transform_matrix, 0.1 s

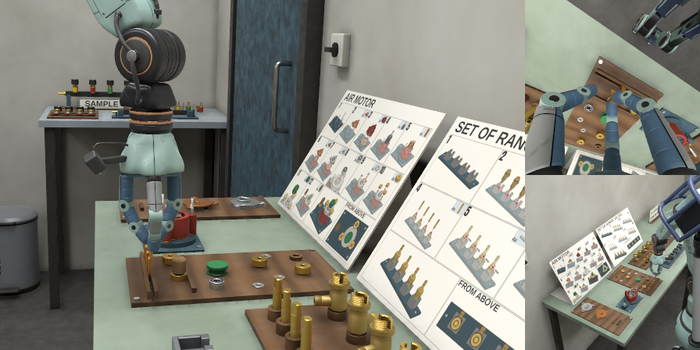R 308 -190 82, 1 -1 -100, 1 100 -1, 17, tips 0 -34 147, 7 3 147, -7 3 147. Base. Camera 225 -1052 364, 27 94 -22, 96 -26 4
matrix: -1.000 0.005 0.009 0.308 0.005 1.000 -0.007 -0.190 -0.009 -0.007 -1.000 0.082; gripper: 0.017; thumb: 0.000 -0.034 0.147; index: 0.007 0.003 0.147; middle: -0.007 0.003 0.147
base: 0.000 0.000 0.000

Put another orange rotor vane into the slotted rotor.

matrix: -1.000 -0.003 0.015 0.316 -0.003 1.000 -0.001 -0.158 -0.015 -0.001 -1.000 0.121; gripper: 0.014; index: -0.005 0.002 0.141; middle: 0.004 0.003 0.142
